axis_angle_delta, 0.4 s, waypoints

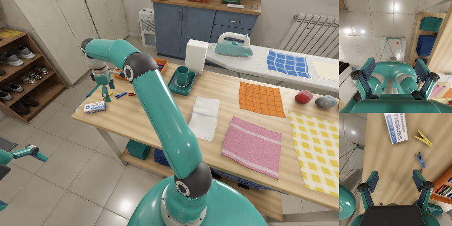R 540 -458 116, 0 4 -100, 38 -92 -4, 84. L 438 -32 268, 0 0 -100, 0 -100 0, 96. Camera 86 -70 641, 21 -57 -80, -94 -34 0

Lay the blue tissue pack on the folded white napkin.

right position: 10.1 3.4 -2.6; rotation: 0.20 -0.63 0.75 17.3
left position: 0.0 0.0 0.0
